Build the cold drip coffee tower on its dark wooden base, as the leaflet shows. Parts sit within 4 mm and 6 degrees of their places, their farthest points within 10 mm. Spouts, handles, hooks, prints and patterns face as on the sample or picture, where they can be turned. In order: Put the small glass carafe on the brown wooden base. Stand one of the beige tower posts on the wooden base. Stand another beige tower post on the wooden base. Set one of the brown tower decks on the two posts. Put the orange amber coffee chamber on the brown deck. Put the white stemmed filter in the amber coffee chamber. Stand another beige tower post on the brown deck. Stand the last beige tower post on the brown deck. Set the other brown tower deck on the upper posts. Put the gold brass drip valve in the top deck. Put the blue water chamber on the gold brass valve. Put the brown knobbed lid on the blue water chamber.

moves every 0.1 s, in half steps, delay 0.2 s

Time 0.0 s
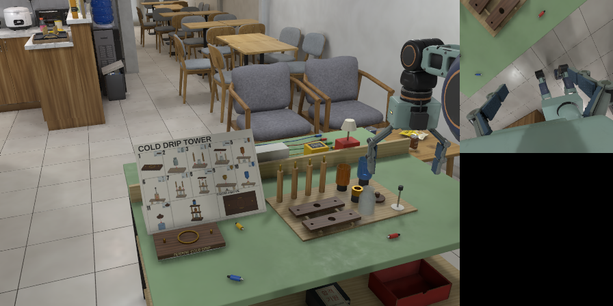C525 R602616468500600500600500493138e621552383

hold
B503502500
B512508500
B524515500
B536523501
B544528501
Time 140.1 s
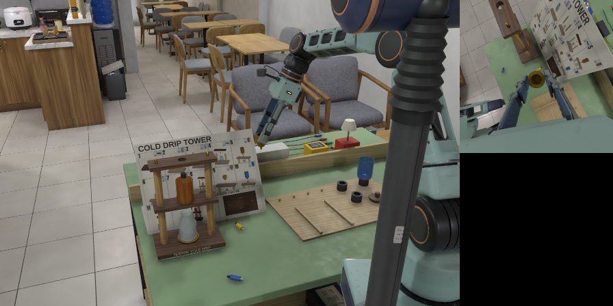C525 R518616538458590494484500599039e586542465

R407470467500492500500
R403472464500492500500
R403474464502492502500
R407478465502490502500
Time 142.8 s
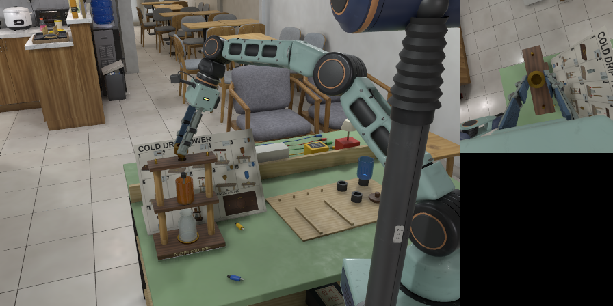C525 R464615518459590487468500595039e559557469

R500510500
R502510500
R500510500
R500510500
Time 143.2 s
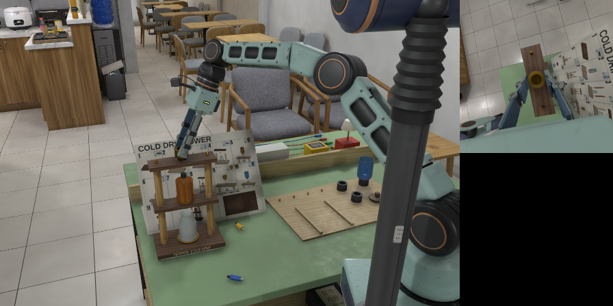C525 R464618518459590487468500595039e559557470

R500512498
R500510500
R500510500
R500512500
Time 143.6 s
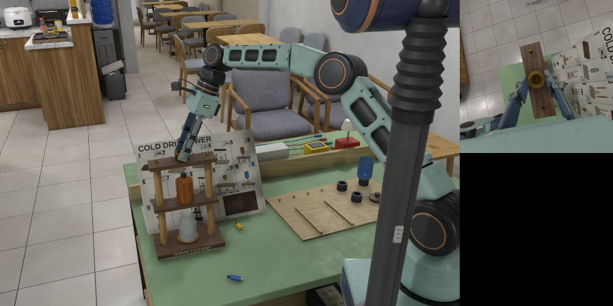C525 R464620518459590487468500595039e559557470

R500500500
hold
hold
hold
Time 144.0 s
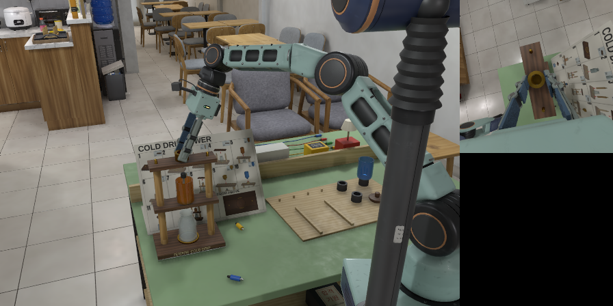C525 R464620518459590487468500595039e559557470

hold
hold
R500500500500500500525
hold
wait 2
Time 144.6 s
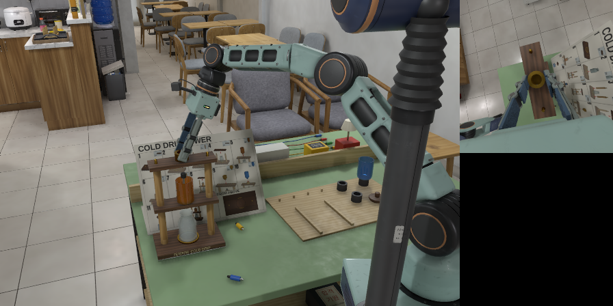C525 R464620518459590487468500595041e559557470

hold
hold
hold
hold
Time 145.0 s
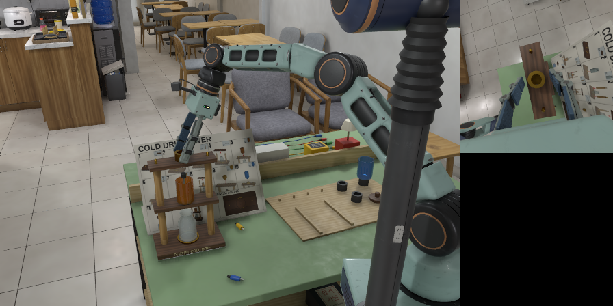C525 R464620518459590487468500595064e559557470

R508486502
R515468505
R525446509
R534434511500502500521
R549436518500506500500
